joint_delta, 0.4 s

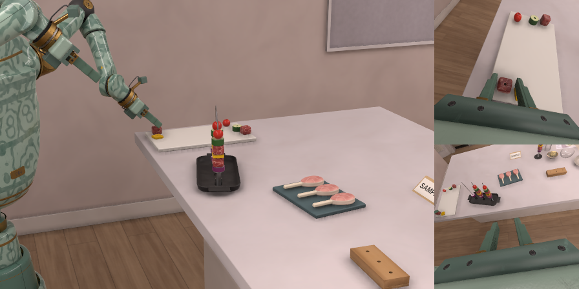R joints 113 46 -72 103 -107 86 -11, 524 -125 391, 48 52 -70, 74 -68 1, 34. L joints 29 117 -75 136 20 -59 -36, 283 568 58, 50 51 -70, 71 -70 0, 39. Torso joints 346. Base. Camera 1447 -1416 734, -40 86 -32, 91 42 -1

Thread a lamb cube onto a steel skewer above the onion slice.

L499483487489479497509500
